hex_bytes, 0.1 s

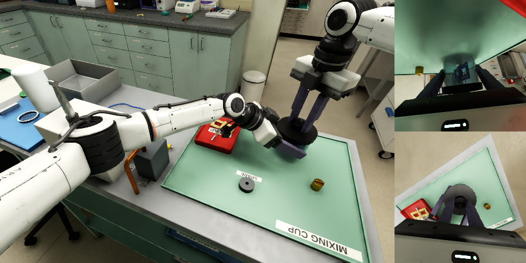R 284 348 408, 0 100 0, 47 0 -88, 35. L 287 420 408, 81 57 9, -10 0 99, 95. Camera 464, 0 68 73, 100 0 0

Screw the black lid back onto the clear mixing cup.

8008018078017FFA52FFF800800800800800800567
